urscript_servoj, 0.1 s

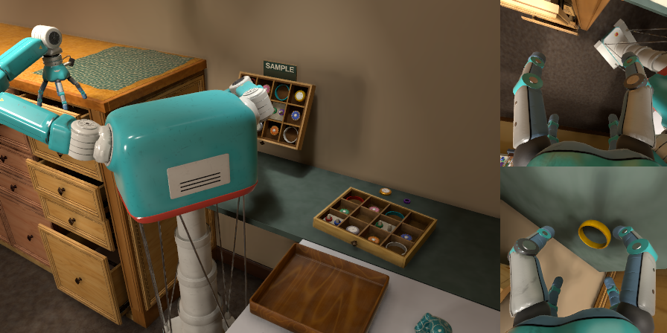R joints 75 37 -97 84 57 -92 51, 507 -294 78, 20 -61 -76, 94 34 -3, 107, tips 0 -60 123, 60 0 123, 0 60 123, -60 0 124. L joints 98 76 -59 106 -63 110 -31, 385 291 462, 0 0 -100, 0 -100 0, 126, tips 0 73 123, 73 0 123, 0 -73 123, -73 0 123. Torso joints 534. Base. Camera -1199 375 1021, 77 -39 -50, -46 -89 -2
servoj([1.3009, 0.6387, -1.7002, 1.4733, 1.0005, -1.6064, 0.8917]) # right
rq_move(38) # right
set_thumb([0.000, -0.060, 0.123]) # right
set_index([0.060, 0.000, 0.123]) # right
set_middle([0.000, 0.060, 0.123]) # right
set_ring([-0.060, 0.000, 0.124]) # right
servoj([1.7105, 1.3196, -1.0384, 1.8466, -1.0980, 1.9127, -0.5485]) # left
rq_move(0) # left
set_thumb([0.000, 0.073, 0.123]) # left
set_index([0.073, 0.000, 0.123]) # left
set_middle([0.000, -0.073, 0.123]) # left
set_ring([-0.073, 0.000, 0.123]) # left
set_torso([0.534])
set_base([0.000, 0.000, 0.0000])

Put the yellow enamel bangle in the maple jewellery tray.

servoj([1.2745, 0.6930, -1.6288, 1.4956, 1.0388, -1.5548, 0.9508]) # right
set_middle([0.000, 0.061, 0.123]) # right
set_ring([-0.060, 0.000, 0.123]) # right
set_base([0.000, 0.000, -0.0003])
